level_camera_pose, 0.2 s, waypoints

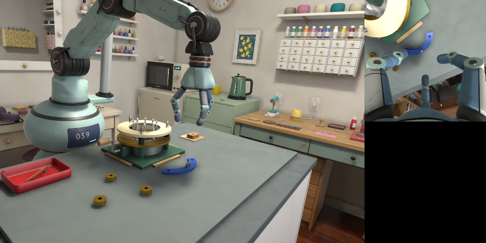R 48 174 708, 0 100 0, 98 0 -22, 65, tips 0 -49 147, 30 17 137, -32 19 140. Base. Camera 334, 2 25 97, 100 -7 0
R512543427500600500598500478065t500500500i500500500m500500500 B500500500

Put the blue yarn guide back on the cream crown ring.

R514548426501600500596499472050t500512492i497498496m507496492
